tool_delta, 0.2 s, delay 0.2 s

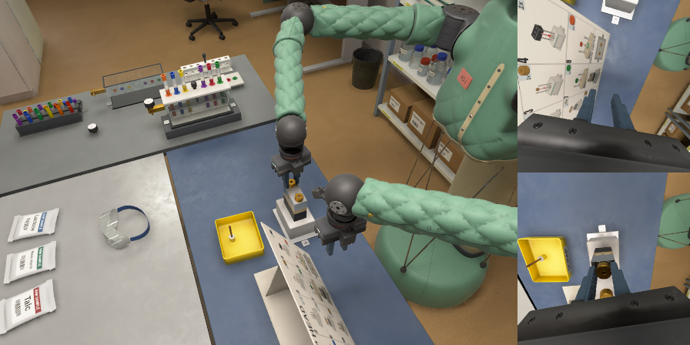R 46 883 783, 0 100 0, 89 0 46, 25. L 143 825 506, 0 100 0, 94 0 33, 29. Camera 1863, -5 73 68, 100 6 0

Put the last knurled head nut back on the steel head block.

R500500502500500524495 L500500501500500500500
